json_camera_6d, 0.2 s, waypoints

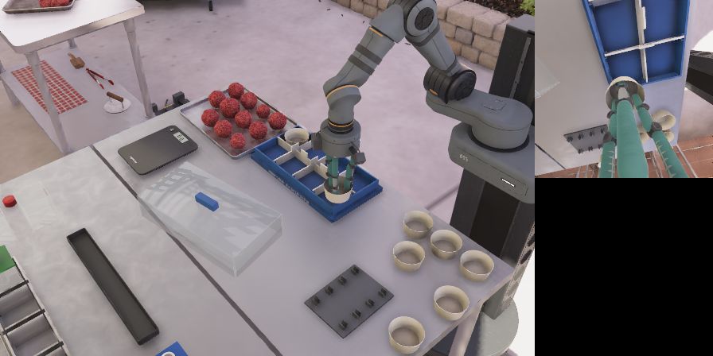R 191 22 1462, 5 75 66, 37 -63 69, 38. Base. Camera 1092, -5 -75 -66
{"arm": {"position": [0.191, 0.022, 1.462], "rotation": [-0.929, -0.203, 0.309, 0.366, -0.628, 0.687], "gripper": 0.038}, "base": [0.000, 0.000, 0.000]}

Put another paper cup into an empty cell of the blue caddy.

{"arm": {"position": [0.161, -0.009, 1.491], "rotation": [-0.929, -0.208, 0.306, 0.366, -0.629, 0.686], "gripper": 0.038}, "base": [0.000, 0.000, 0.000]}
